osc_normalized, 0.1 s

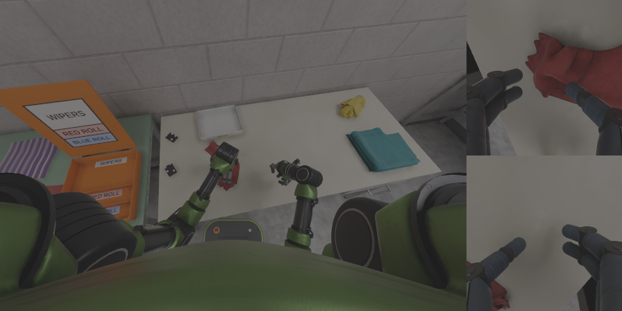R 382 -231 882, 14 2 -99, -75 -65 -12, 43, tips 0 -30 145, 12 29 147, -12 29 147. L 384 26 865, -35 6 -94, 93 -14 -35, 51, tips 0 34 146, 12 -33 147, -12 -34 147. Base. Head 0 62. Camera 96 -1 1645, 47 0 -88, 0 -100 0

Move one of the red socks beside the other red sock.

[0.000, 0.000, 0.000, 0.000, 0.000, 0.000, 0.33, 0.000, 0.000, 0.000, 0.000, 0.000, 0.000, 0.000, 0.000, 0.000, -0.025, 0.009, 0.001, -0.014, -0.097, -0.012, 0.19, 0.000, 0.000, 0.000, 0.000, 0.000, 0.000, 0.000, 0.000, 0.000, 0.000, 0.000, 0.000, 0.000, 0.000]
